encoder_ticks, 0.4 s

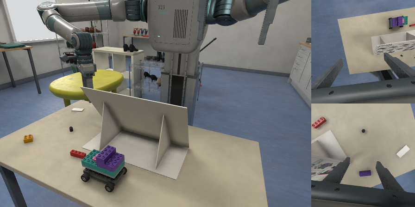R joints 83 62 -108 133 70 -74 -70, 419 -305 896, 1 0 -100, -58 -81 0, 82. L joints 114 50 -95 107 109 -98 58, 551 285 1216, 0 0 -100, 0 -100 0, 128. Torso joints 781. Base. Camera 1050 301 1249, -84 -34 -42, -39 92 3
2989,2756,815,3558,2839,1201,1247,82,3347,2621,968,3269,3286,928,2704,128,781,0,0,2048

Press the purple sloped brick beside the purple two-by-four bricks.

2865,2707,731,3641,2623,1215,1299,82,3347,2621,968,3269,3286,927,2704,128,781,0,0,2048
